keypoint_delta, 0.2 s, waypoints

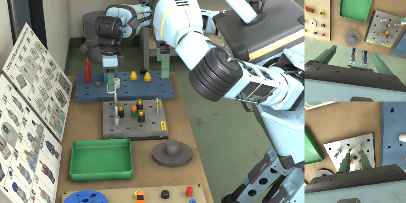R -141 746 1542, 0 100 1, -9 -1 100, 29. L 28 574 1320, 0 100 0, -9 0 100, 110. Base. Camera 855, 0 46 89, 100 0 0

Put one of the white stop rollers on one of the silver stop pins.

R511497453499500527504500471 L500500500 B500500500
